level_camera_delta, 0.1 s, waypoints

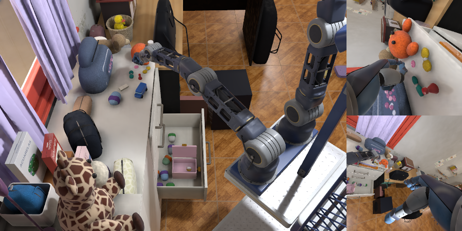R 362 550 1096, 0 100 0, -69 0 73, 81, tips 13 -10 103, 18 89 104, 3 90 105, -11 90 102. L -234 1110 1250, -48 87 -12, 28 2 -96, 0, tips 28 -65 79, 24 -92 102, 4 -34 54, -8 -31 49. Camera 1885, -3 77 64, 100 3 0

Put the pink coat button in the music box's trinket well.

R499500500500500500500 L494528500500500499501i500501500m500500500r500499500
